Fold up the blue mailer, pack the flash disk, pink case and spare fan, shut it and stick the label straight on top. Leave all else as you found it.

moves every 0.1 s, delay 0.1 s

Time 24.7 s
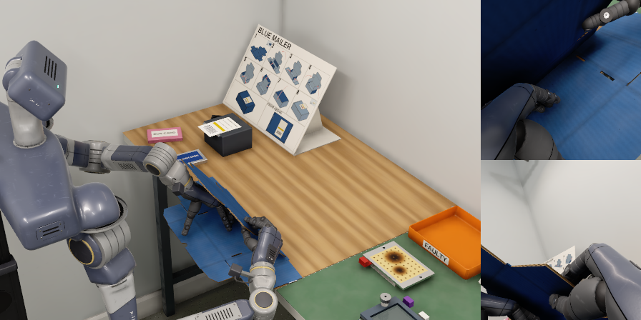C532 R501779625454508589568438540000t515537625i521551626m504551626r486550623l472549609e440806536 L473801645500599485403496476096t515512623i521394624m504391625r487393622l472396602e393777697

R533484516483503532500t500499499i500507501m500504500r500504500e550475471 Lm499501501
R538490514483501532500t501498499i500508501m500505500r500503499l500503500e561463471
R542495508484501532500t501489499i500518500m500514500r501515499l500522501e560456479 L499506500m499502501
R547500497486502532500t501481500i500524500m500519500r501524500l500525500 L499502502499504503500
R549504486489502531500t500476500i501527498m500520499r500523500l500524500 L499498503499507503500m499502502
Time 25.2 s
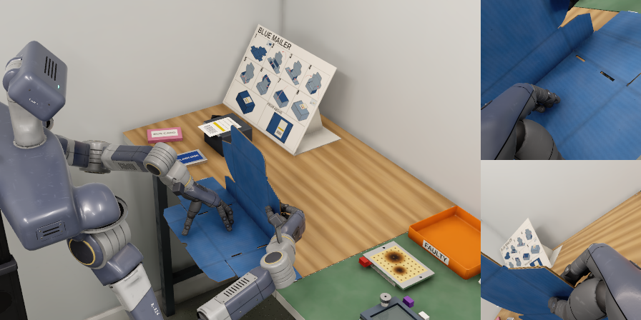C532 R522773631452509587588507548019t515528624i520561627m504563626r487561622l471564610e469787523 L473801645499599485403496477096t515512623i521394624m504391625r487393622l472396602e393776697

R547507478493503528500t500475500i501524499m500520500r501522500l500523499 L504498505501505500500m500503501
R539511474494503523500t500477500i500526499m500522500r501525499l500520497 L508502506502502496500
R514517477489495507500t500483500i500518500m500525500r501518500l501516495e515479497 L506508504503501494500
R488521484483486490500t500489499i500509500r500513499l501511495e511481494 L502512502504500493500m501499499
R477524487481482482500i500505499m500509499r500507499l500507497e508483493 L499511501
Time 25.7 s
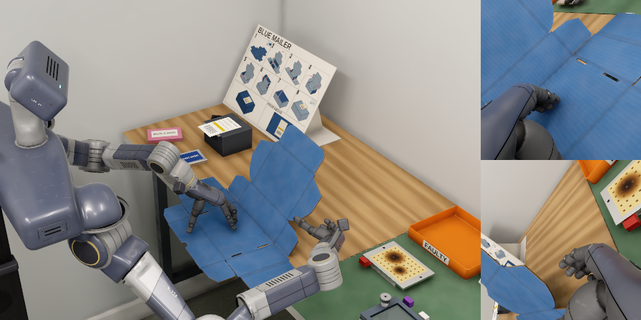C532 R539780620447510584578545544092t515493624i521600626m504599626r488598622l472596606e480774522 L476802648505599489401503483096t515512623i521394624m504397626r487393622l472396602e390778697

R476525491481481481500l500504498 Lm500496500
R477521508486484483500 L500507501
R474513523492487485500r500501500 Lt501500500m499496501
R469503512497492487500 Lt501500500m499495501
R465496492500496488500e481508476 Lt501500500
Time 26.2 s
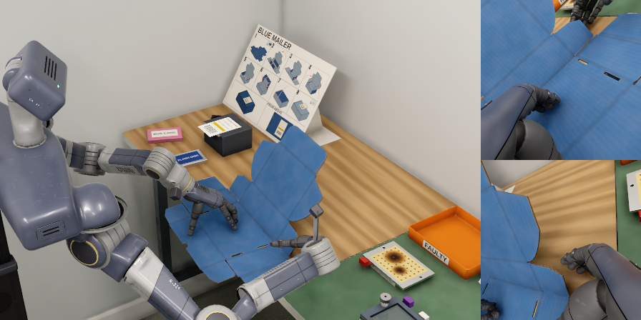C532 R526792620435546561576534556096t515490624i521604625m504604625r488604621l472602603e482771522 L477802648508599491402507483096t515512623i521394624m505396625r487393622l472396602e389778697

R464493482501498489500e475508470 Lm498494500
R463494484500498490500e474509474 Lm498494500
R463496492499499491500i500498501e478506479
R463497501496501492500i500497501e485501484
R470497516493503494500i500495502e502493496 Lt502501500
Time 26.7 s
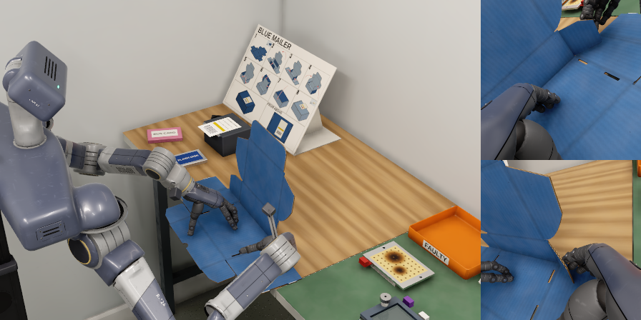C532 R507790614443559558579518559096t515490624i521607624m504604625r488604621l472602603e469775508 L477802648509599491402507483096t514512623i521394624m504394625r487393622l472396602e389779697

R479496530492505496500e520487510
R491497538492506498500i501496501e532483522
R500498539493507501500i501497501e535482530 Lt502501500m499497501
R507499534494508502500 Lt503501500
R509500528494508503500i501500500
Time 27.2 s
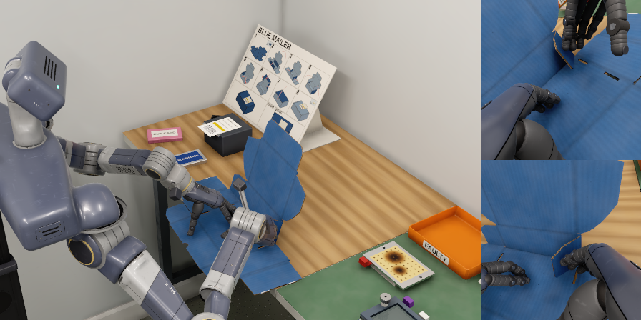C532 R499789631453571553586522546096t515490624i521601626m504604625r488604621l472602603e483766519 L477802648509599491402507483096t515512623i521394624m504393625r487393622l472396602e389779697

R510500525495507504500i500501499
R510500522496507503500i500502499 Lm498498500
R506500513i500503499
R502500504499501501500 Lt501500500m498499500
Ri500501500
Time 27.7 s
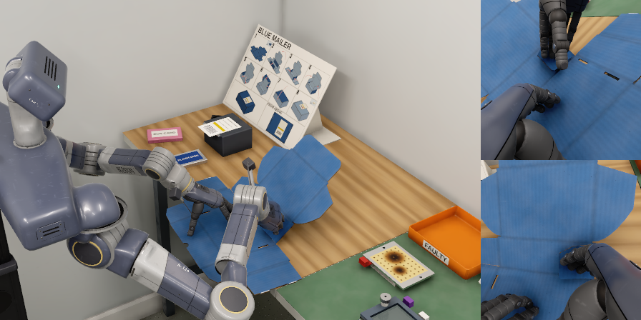C532 R504789642456572553589529535096t515490624i521603625m504603625r488604621l472602603e489763529 L477802648509599491402507483096t516513623i521394624m504392625r487393622l472396602e389779697

R499500499500500500500 Lm498500501
Lm499501501
hold
R500501496501501499500
R499502476506505497500e482512471 Lt501500500m499502501
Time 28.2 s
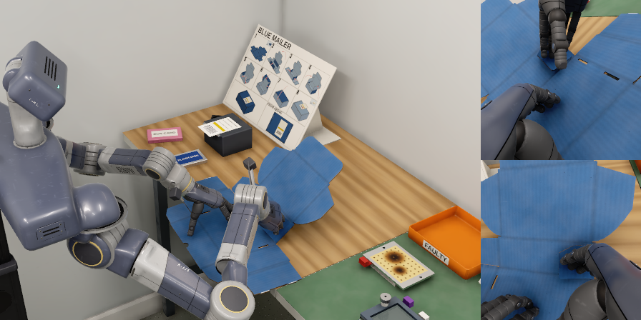C532 R503789641456572553589529535096t515490624i521603625m504603625r488604621l472602603e489763528 L477802648509599491402507483096t515513623i521394624m504392625r487393622l472396602e389779697

R499501455511509496500i499501500e461525447
R501496446514508503500e451525446 Lm498502501
R504493446514505512500 Lt500499500m498503501
R506492449514504520500 Lt501498500
R504492452514502524500i501500500 L499506501499500503500
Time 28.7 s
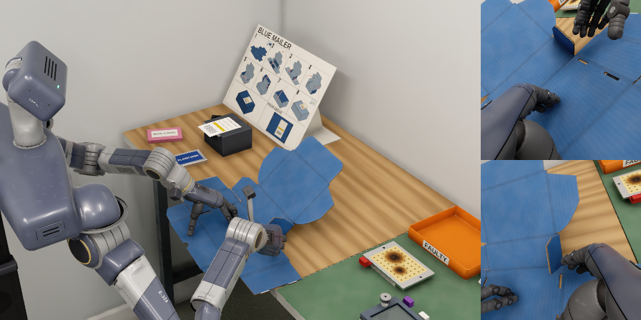C532 R505787617459555573591530529096t515490624i520603625m504604625r488604621l472602603e464775504 L477803648509599491402507483096t515513623i521394624m504392625r487393622l472396602e389779697

R494497458512499527500 L501503502496500510500m499504501
R482502465511496529500 L503500503492499517500t501497501
R475506470510495530500e474512495 L504499504490499520500t500499501m499505502
R471508472509494530500e474511496 L503499504490500520500t499501500
R469509473509494530500e473512499 L502499503490500521500
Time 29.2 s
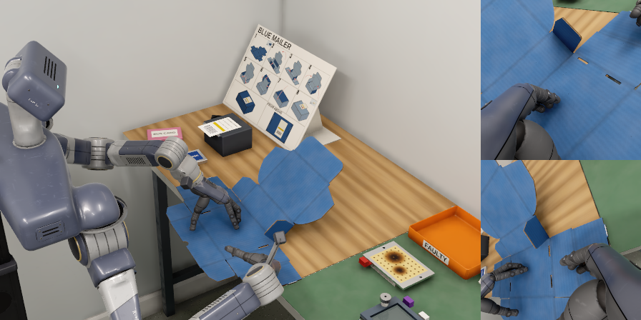C532 R496786597439510579564565541096t515490624i521601626m504604625r488604621l472602603e447783499 L478799649490598481402487484096t516511623i521394624m505394624r487393622l472396602e398772697

R469510474509494529500e472512500 L502500502490500521500m498502502
R470517477508495524500e472511502 L501501502490500521500t500501500
R473526484505496517500e475507501 L501501502490500522500m497501502
R477534497502497509500e489493490 L500501501489500522500
R480537510e502484485 L499502500489500521500
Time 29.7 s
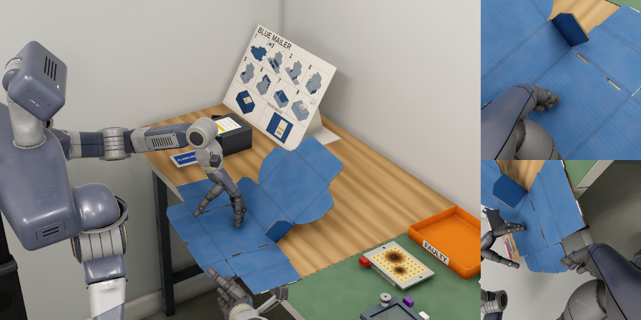C532 R481794585437472573529578555096t515490624i521601626m504604625r488604621l472602603e433786498 L481794650461585466412455488096t515513623i521394624m504395626r488392621l472396602e410763695

R481524526e511484488 L497505499492500515500m499500500
R479508541500500500500e518487493 L495508497496501509500m501499499r498503502
R477499547e517496500 Lm501498498
R478497545 Lm501497498r497498501
R486497528 Lm501496498r496496500
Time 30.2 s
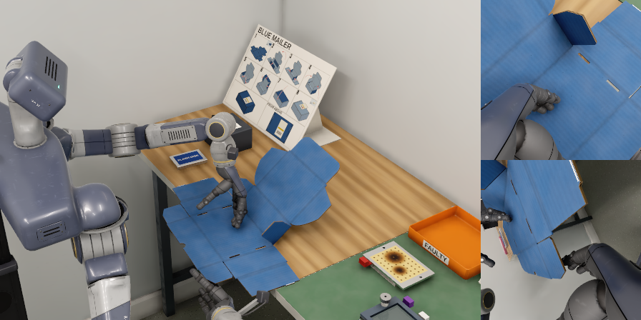C532 R470802603437471572528578556096t515490624i521601626m504604625r488604621l472602603e440783497 L481793650450577461418443492096t515512623i521394624m503396626r490398622l472396602e414761693

R495498509 Lm501497499r495494500
R499499500 Lr495493499
Lr494492499
Lm500501501r494492498
Lr494491498
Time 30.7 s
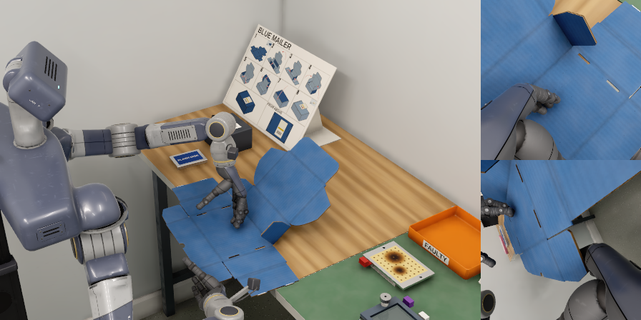C532 R467802608437471572528578556096t515490624i521601626m504604625r488604621l472602603e440783497 L481793650450577461418443492096t515512623i521394624m504393625r489397623l472396602e414761693

R501500501 Lr494491497
R501501502 Lr494490497
Lr494489497
R500500501 Lr493489497
Lr493488496
Lr493488496
R494494498500502495500e495492492 Lr493487496
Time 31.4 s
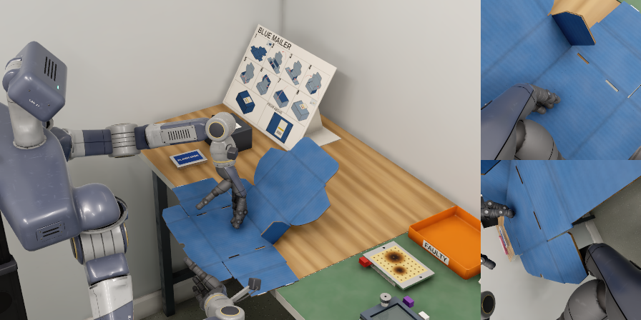C532 R468802608437471572528578556096t515490624i521601626m504604625r488604621l472602603e441783498 L481793650450577460418443493096t515512623i521394624m504394625r488396622l472396602e414761693

R484484494502506486500e484478478
R481477495501508478500e489463470 Lr493486496
R486476502498508473500e500461475
R494477509494505471500e515463483 Lr493485496
R501478513491502470500e536456490
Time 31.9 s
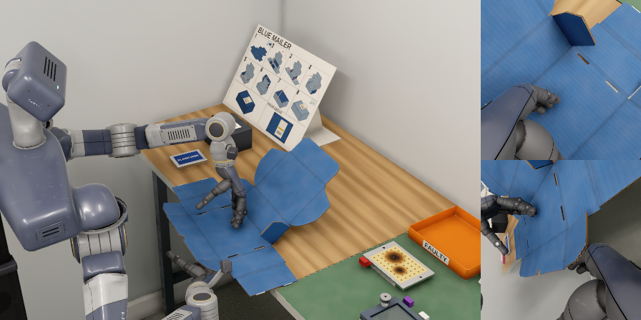C532 R462793608440499580563561548096t515490624i519604625m504604625r488604621l472602603e440766486 L481792650450577461418443493096t515512623i521394624m504394625r488397622l472396602e414761693

R507480515489500472500e558440499 Lr493483495
R512483516489498477500e569427512 Lr493482494
R514486516490496481500i504501500e562430525 Lr493482494
R514489515491495485500e540457524 Lr493483494
R513492512493497488500i503503499e519488514 Lr493483493
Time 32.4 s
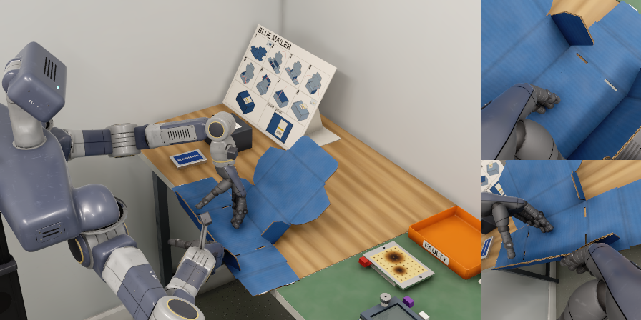C532 R466787614443537574581541542096t515490624i521602625m502603625r488604621l472602603e466737490 L481792650450577461418443492096t515512623i521394624m504394625r487394623l472396602e414761693

R509497507496499493500i500501500e507503506
Ri499500500m503502500 Lr494485493
Lr494486494
Ri499500500m503502499
Rm503502499
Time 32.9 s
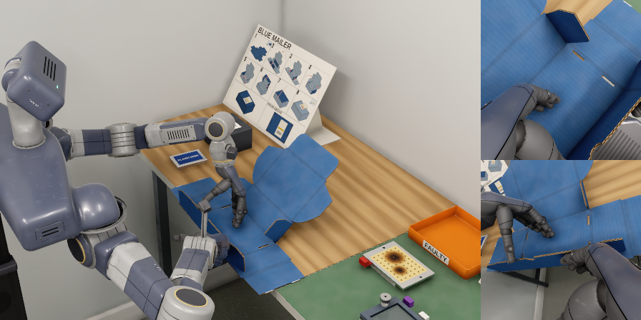C532 R469786616445545571583537541096t515490624i522603625m503603626r488604621l472602603e471734494 L481792650450577461418443492096t515512623i521394624m504394625r487392621l472396602e414760693

L495511501499499502500r495487496
Rm503503499 L493513500502499497500
R503501499500499500500e499497499 L492514499503500494500e492509503
R507502493501498500500e494493496 L492514498503500494500e487511505
R512504487501497500500e486504488 L493514499503500495500
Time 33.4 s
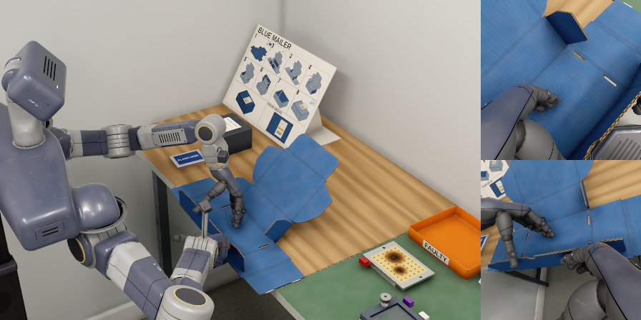C532 R470786614444544570582537543096t515490624i521603625m506604625r488604621l472602603e470732493 L479794649461586466411455488096t516513623i521394624m504394625r487390621l472396602e409764696

R512505481501496498500e474522483 L494514499502500497500r495490496
R509507473501496492500m500502500 Lt499499500
R509509468500496487500m499501500 Lr495492497
R511509470500495488500 Lt498495502
R517508479501495491500m498499500 L499510501498500504500r495493498
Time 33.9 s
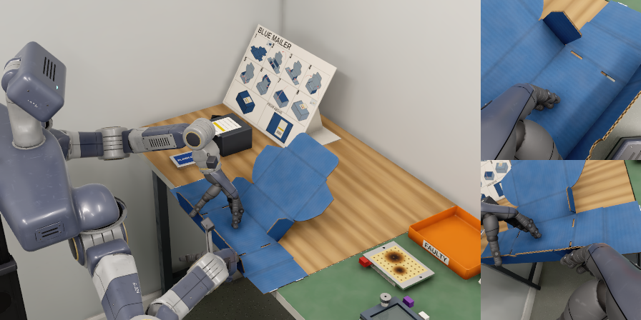C532 R474790601446551567584525548096t515490624i521603625m506606625r488604621l472602603e454742484 L478795649467589469409461487096t517515622i521394624m504394625r487389620l472396602e406765696

R523505495500496493500m499498500 Lt497494502r495494498
R527503508499495492500e523504510 L499510502t497493502r496495499
R527503517498492490500e532504514 Lt497492502r496496499
R523503522498490488500e532511518 Lr496497499
R516502527499489488500i500503499e531513521 Lt497493502
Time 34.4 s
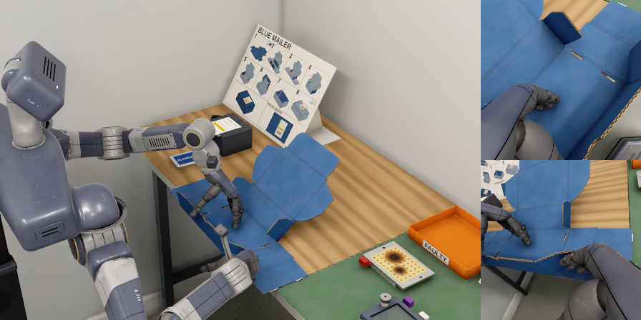C532 R487792601447560560580512559096t515490624i521601626m504603625r488604621l472602603e455751486 L479795649467589469409461487096t515513622i521394624m504394625r487390621l472396602e406765696

R507501530499489488500 Lr496497499
R497501530497489488500i500503499 Lt498493502r497498499
R487500527495489490500i500503499
R478499522494489492500i501503499 Lr497499500
R473498515494491493500i501503499e521475514 Lt498491502
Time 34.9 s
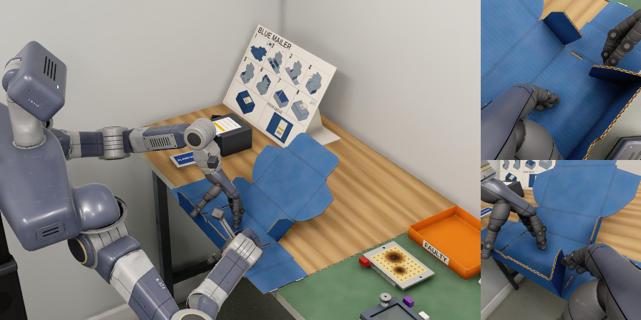C532 R485793616450575543565500576096t515490624i520603625m504603625r488604621l472602603e475750499 L479795649466589469409461487096t515514622i521394624m504394625r487390620l472396602e406765696

R473498509495494494500e515474509 Lr497500500
R479499505497496495500e509481506 Lt497491502r497500501
R489500503e505490505 Lt497491502
R497500501i501500500e501498501 Lt497490502r497501501
Re500501501
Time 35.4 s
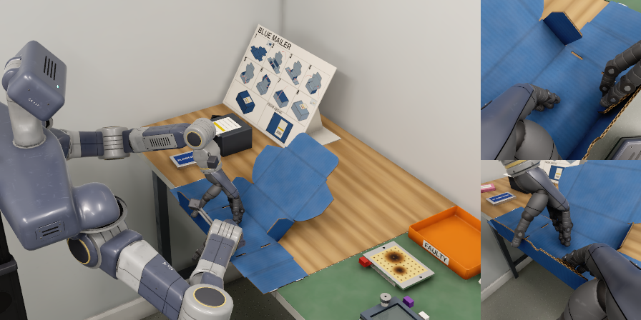C532 R477793619453581535560500580096t515490624i521605624m504603625r488604621l472602603e479741502 L479795649467589469409461487096t515512623i521394624m504394625r487391621l472396602e406765696

Lt497490502r497502501
R500500501499500500500 Lr497502501
Ri501500500 Lt497492502r497503501
R499500500 Lt497493501r497503502
Ri500499500 Lt497494501r497504502
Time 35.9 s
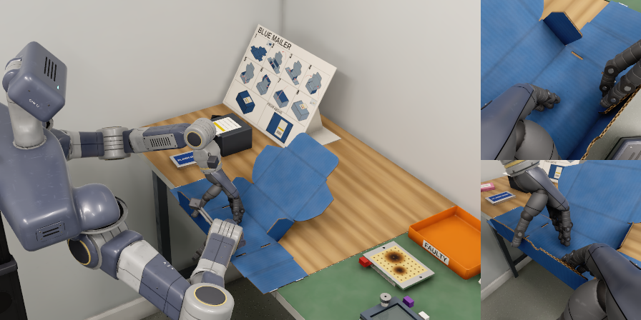C532 R477793619453581535560500580096t515490624i522604625m504603625r488604621l472602603e480740503 L479795649466589469409461487096t515512623i521394624m504394625r487391621l472396602e406765696

Lt497495501
Lt497497500
Lr498505502
hold
Lt496495501r498506502
Ri499500499
Lr497506502
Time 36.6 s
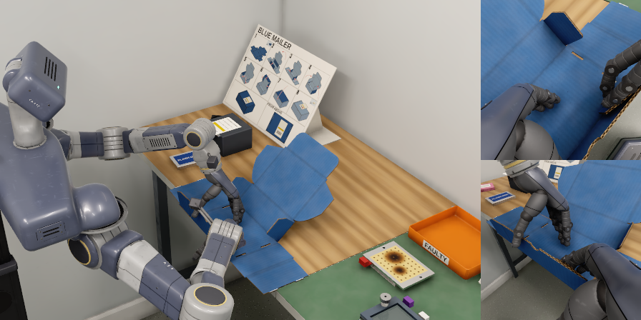C532 R477793619453581535560500580096t515490624i521603625m504603625r488604621l472602603e480740502 L479795649467589469409462487096t516512622i521394624m504394625r487392621l472396602e406765697

hold
Ri500501499 Lr497506502
Ri500501499
Lr497507502
Ri500502498 Lt495494501
R506501493502502503500i500503498
R522501478507505510500i500503498 Lt495495501r498508503
R531499466511509516500i500504498
R528497463512511520500i500503499 Lm499500500
R521498463510512522500i500502499
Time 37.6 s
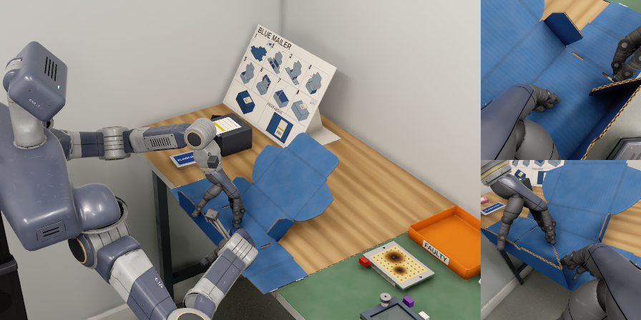C532 R486792608444567549568502574096t515490624i521602625m504603625r488604621l472602603e463757492 L479795649467589469409462487096t514512622i521394624m504394625r487392621l472396602e406765696

R514500464508512523500e465518488
R506502467506511523500i500501499 Lt497495500r498508502
R498506470504510524500
R492512476503509525500
R489519486502509525500 Lt496496501
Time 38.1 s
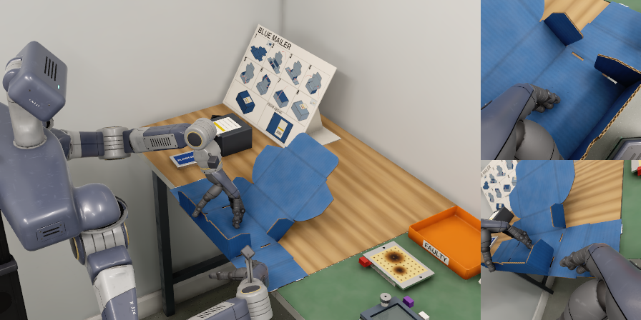C532 R491792592435535568576523561096t515490624i520600626m504603625r488604621l472602603e448763487 L479795649467589469409462487096t514510622i521394624m504394625r487393621l472396602e406765696

R490520494501507521500 Lm501499500
R494511498 Lt497496501
Lt499495501r498508503
Lt499495501
R499499501500500500500 Lt499496501
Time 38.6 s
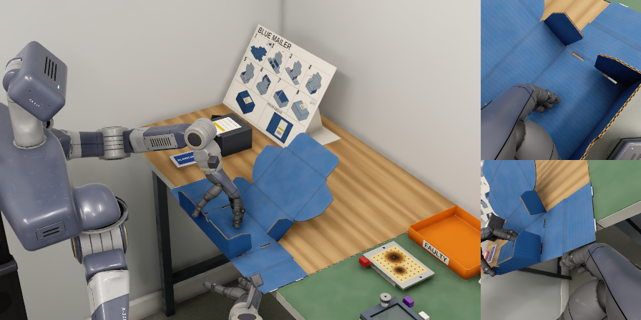C532 R487798588435514575572543554096t515490624i520599626m504603625r488604621l472602603e441767486 L479795649467589469409462487096t514510623i521394624m504394626r487393622l472396602e406765696

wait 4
Lt499496501
R500500501 Lr498508502
Re503496499
hold
Lm499500500
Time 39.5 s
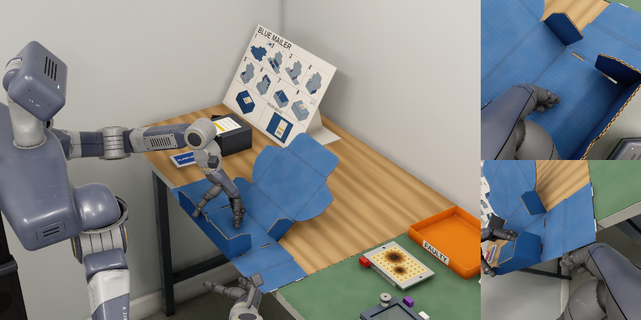C532 R487798588435514575572543554096t515490624i520599626m504603625r488604621l472602603e442766486 L480795649467589469409462487096t515511623i521394624m505394625r488393622l472396602e406765696

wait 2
Lr497508502
hold
R499500501
R498510502501503507500 Lr498507502
R497522503504507516500 Lt498496500r498506502
R509518510504506514500 Lm499501500
R524506519 Lr498505501
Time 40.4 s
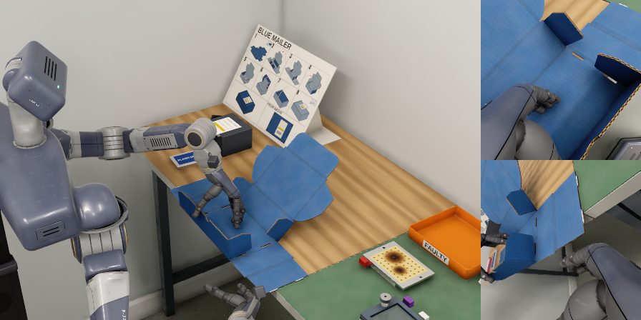C532 R487803589439502579568552552096t515490624i520599626m504603625r488604621l472602603e440769488 L479795649467589469409462487096t515510623i521394624m504393625r487395622l472396602e406765696

R520493518501500497500 Lr499504501
R505484511502499491500e507498501 Lr499502501
R493479508503498486500i501505498
R488478511504497484500i501506498 Lr499500501
R491479517505493479500i501506498 Lr500499501
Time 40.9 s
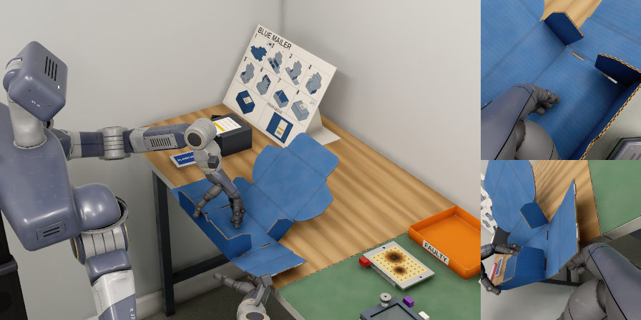C532 R492797596438506578573540555096t515490624i520601626m504603625r488604621l472602603e446772491 L479795649467589469409461487096t515509622i521394624m504394625r486397622l472396602e406765696

R495481520505489473500 Lr500499501
R504486523503489478500i502505498e524505514 Lr500498500
R514492525501492487500e533498515
R527497523i502505498e537496519 Lr499497500
R539499521500500500500i502506498 Lm500499500
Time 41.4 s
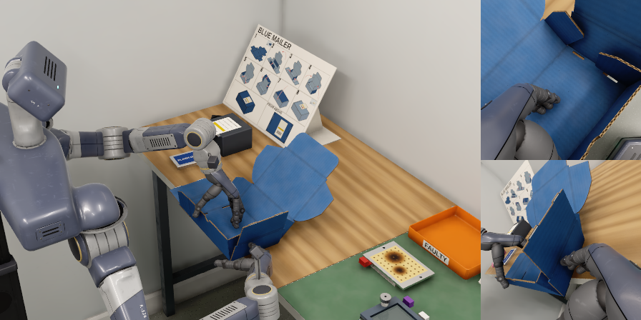C532 R495790607431525568572511568096t515490624i521602625m504603625r488604621l472602603e455774497 L479795649467589469409461486096t516509622i521394624m503394625r488396622l472396602e406765696

R545501520499501502500 Lr499496499
R545501520499501503500 Lm501499500r499495499
R540500520499502503500e531491527
R532500520498503504500e527488524 Lr499494499
R529500519496503504500 Lr498493498
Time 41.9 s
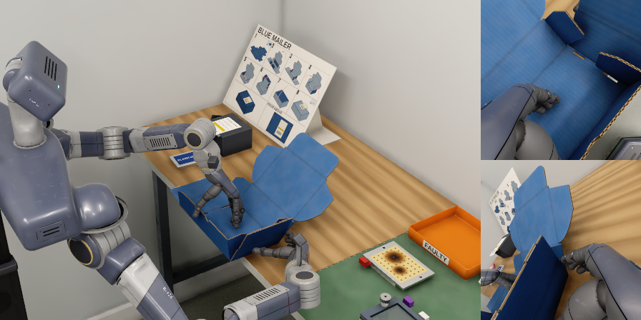C532 R518791618431523569573515567096t515490624i522606624m504603625r488604621l472602603e475771512 L479795649467589469409461486096t516509622i521394624m504394625r488396622l472396602e406765696

R528500520496502504500i499499500 Lt497498501
R529500520497502505500t501501501i499498501 Lr498493498
R527500521497502505500 Lm501500501r498492498
R510500529498498504500t501502501
R488501539500493502500t502503501
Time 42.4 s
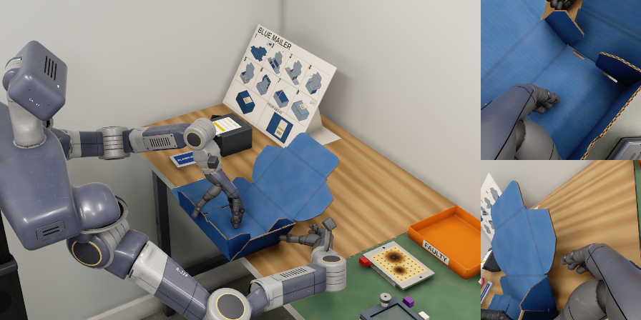C532 R532790631430521568571526565096t514489623i521604625m504603625r488604621l472602603e489765531 L479795649467589469409461486096t515511623i521394624m504393625r488395622l472396602e406765697

R470503524503492495500 Lr498491498
R460504498506495488500t501503501
R459503482508496484500 Lr497490497
R463503480508495483500i500499500
R476502488505497488500 Lr498490497
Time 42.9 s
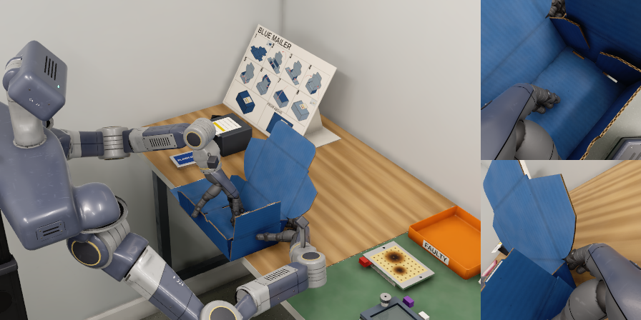C532 R514792631428529563566504575096t515492624i521605624m504603625r488604621l472602603e480775524 L479795649467589469409461486096t515510623i521394624m504393625r487395622l472396602e406765697

Rt501499500 Lr498490497
R498501501i499498501 Lm500500501
Lr498489496
Rt501499499i500497501
hold
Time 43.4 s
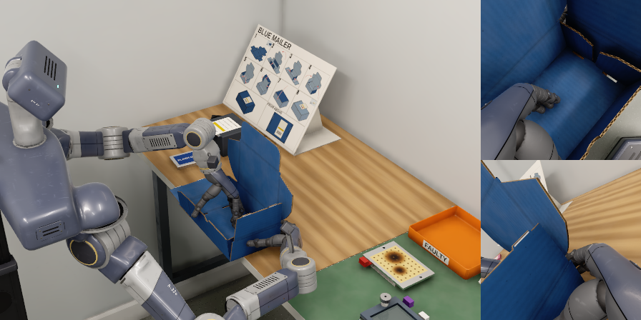C532 R511793630429531563566500575096t515491624i521605625m504603625r488604621l472602603e478777522 L479795649467589469409461486096t515510623i521394624m504393626r487393622l472396602e406765696

Rt500499500i500497501
Rt501499500 Lr498490497
Rt501499500
hold
Lm499500500r499492498
Lr499493498
